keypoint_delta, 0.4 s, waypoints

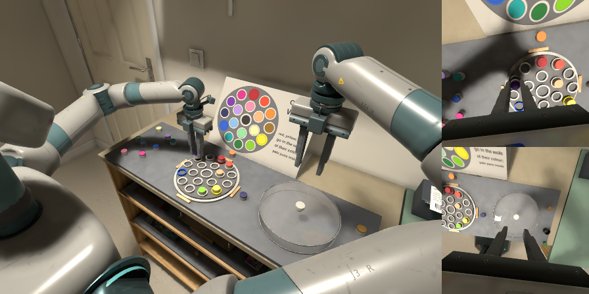R 219 416 467, 0 100 0, 81 0 -58, 44. L -101 594 745, -1 100 0, 81 1 -58, 25. Base. Camera 664, -1 61 80, 100 1 0

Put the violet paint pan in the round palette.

R500500500 L501502501482500515522500486 B500500500
